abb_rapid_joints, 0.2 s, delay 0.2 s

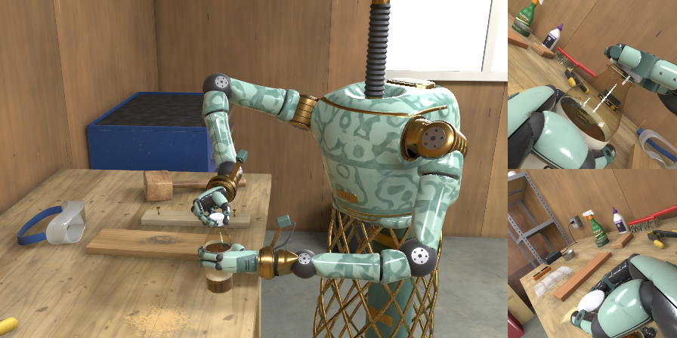R joints 116 32 25 119 -42 52 54, 455 -45 152, 25 93 -25, 96 -26 0, 3, tips 15 27 103, 14 48 103, 5 38 50. L joints 30 16 124 83 -19 1 -41, 454 -88 77, 8 -99 -6, -100 -8 -2, 13, tips 16 -23 101, 17 -53 101, 3 -44 101. Torso joints 729. Camera 1002 691 581, -62 -71 -33, -76 65 0
T_ROB_R: MoveAbsJ [116.1,31.8,24.8,118.5,-42.5,51.8,54.1], vmax, fine, tool0;
T_ROB_R: g_MoveTo 3.4;
T_ROB_R: Set_thumb [15.4,27.2,103.2];
T_ROB_R: Set_index [14.1,48.2,102.7];
T_ROB_R: Set_middle [5.4,38.2,49.5];
T_ROB_L: MoveAbsJ [30.1,16.2,123.9,83.0,-19.2,1.1,-40.6], vmax, fine, tool0;
T_ROB_L: g_MoveTo 12.7;
T_ROB_L: Set_thumb [16.4,-23.2,101.3];
T_ROB_L: Set_index [16.6,-53.2,101.3];
T_ROB_L: Set_middle [2.7,-43.8,101.3];
Set_torso [729.0];

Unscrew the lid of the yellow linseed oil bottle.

T_ROB_R: MoveAbsJ [113.5,36.6,27.0,103.9,-82.6,38.6,84.3], vmax, fine, tool0;
T_ROB_R: g_MoveTo 0.0;
T_ROB_R: Set_thumb [18.5,64.0,81.0];
T_ROB_R: Set_index [20.3,18.2,82.9];
T_ROB_R: Set_middle [5.3,38.5,53.0];
T_ROB_L: MoveAbsJ [29.8,15.9,124.1,81.2,-18.8,-1.0,-40.2], vmax, fine, tool0;
T_ROB_L: g_MoveTo 0.0;
T_ROB_L: Set_thumb [18.1,-56.8,86.5];
T_ROB_L: Set_index [16.6,-37.4,96.6];
T_ROB_L: Set_middle [3.8,-36.1,97.7];
